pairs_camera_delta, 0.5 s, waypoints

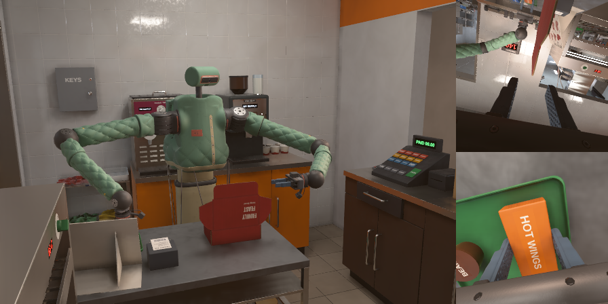R -475 423 1751, 2 98 19, 30 18 -94, 55. L 227 149 1801, -96 7 -26, 27 21 -94, 42. Base. Camera 775, -2 -98 -19

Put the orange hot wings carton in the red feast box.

R: position x=+3 y=-56 z=-11 grip=-3 | L: position x=+0 y=+1 z=-1 | base forward=+0 left=+0 turn_left=+0.0
